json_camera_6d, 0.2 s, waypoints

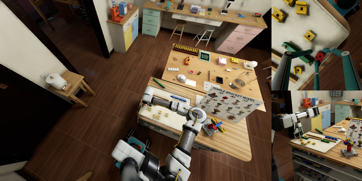R 115 157 1036, 0 48 88, -97 -20 11, 47, tips 0 -24 199, 27 16 200, -30 17 199. Base. Camera 1006, 0 -48 -88
{"arm": {"position": [0.115, 0.157, 1.036], "rotation": [-0.227, 0.853, -0.470, -0.974, -0.197, 0.112], "gripper": 0.047, "thumb": [0.000, -0.024, 0.199], "index": [0.027, 0.016, 0.200], "middle": [-0.030, 0.017, 0.199]}, "base": [0.000, 0.000, 0.000]}

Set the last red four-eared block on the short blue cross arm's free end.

{"arm": {"position": [0.115, 0.157, 1.036], "rotation": [-0.227, 0.853, -0.470, -0.974, -0.197, 0.112], "gripper": 0.049, "thumb": [0.000, -0.027, 0.200], "index": [0.026, 0.015, 0.200], "middle": [-0.029, 0.016, 0.199]}, "base": [0.000, 0.000, 0.000]}
